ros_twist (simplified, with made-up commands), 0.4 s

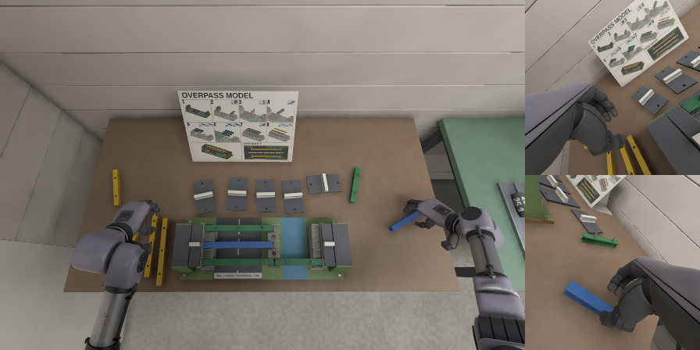R 391 -554 56, 0 0 -100, 88 47 0, 38, tips 15 20 124, 23 73 125, 5 74 125, -11 40 66, -27 38 59. L 350 330 208, -1 0 -100, -100 0 1, 32, tips 15 -23 124, 23 -70 125, 5 -70 125, -11 -40 66, -27 -37 59. Base. Head 0 69. Camera 216 0 935, 36 0 -93, 0 -100 0

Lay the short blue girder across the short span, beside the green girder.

right_twist: {linear: {x: -0.006, y: 0.000, z: -0.066}, angular: {x: 0.00, y: 0.00, z: 0.02}}
right_gripper: {position: 0.026}
right_thumb: {thumb_x: 0.000, thumb_y: 0.012, thumb_z: 0.000}
right_index: {index_x: 0.000, index_y: -0.014, index_z: 0.000}
right_middle: {middle_x: 0.000, middle_y: -0.014, middle_z: -0.001}
right_ring: {ring_x: 0.000, ring_y: 0.000, ring_z: 0.000}
right_little: {little_x: 0.000, little_y: 0.000, little_z: 0.000}
left_twist: {linear: {x: 0.000, y: 0.000, z: 0.000}, angular: {x: 0.00, y: 0.00, z: 0.00}}
left_gripper: {position: 0.032}
left_thumb: {thumb_x: 0.000, thumb_y: 0.000, thumb_z: 0.000}
left_index: {index_x: 0.000, index_y: 0.000, index_z: 0.000}
left_middle: {middle_x: 0.000, middle_y: 0.000, middle_z: 0.000}
left_ring: {ring_x: 0.000, ring_y: 0.000, ring_z: 0.000}
left_little: {little_x: 0.000, little_y: 0.000, little_z: 0.000}
cmd_vel: {linear: {x: 0.000, y: 0.000}, angular: {z: 0.000}}
head: {pan: 0.00, tilt: 0.00}
